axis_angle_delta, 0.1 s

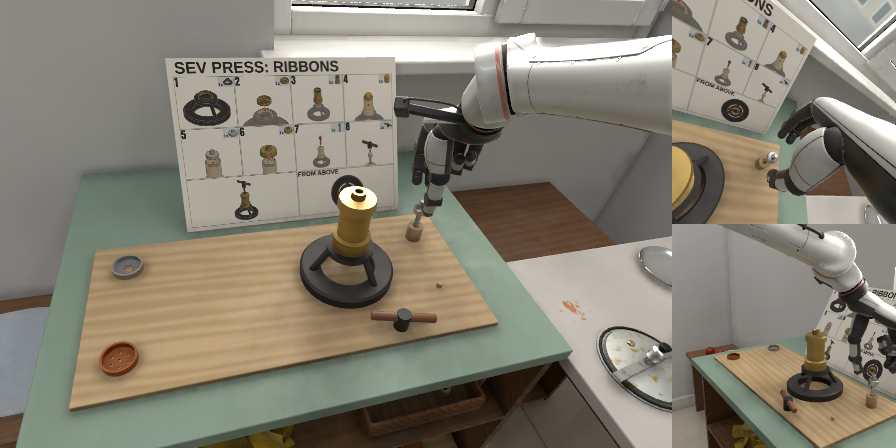R 792 -298 123, -1 0 -100, 86 -51 0, 64, tips 21 24 177, 33 109 178, 9 109 178, -14 57 94, -30 56 84. Camera 343 163 559, 64 -40 -65, -46 -88 10

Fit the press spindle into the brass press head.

position: 0.0 0.0 -1.5; gripper: 4.6; thumb: 0.0 0.7 0.0; index: 0.0 -0.7 0.0; middle: 0.0 -0.7 0.0; ring: 0.0 0.0 0.0; little: 0.0 0.0 -0.1
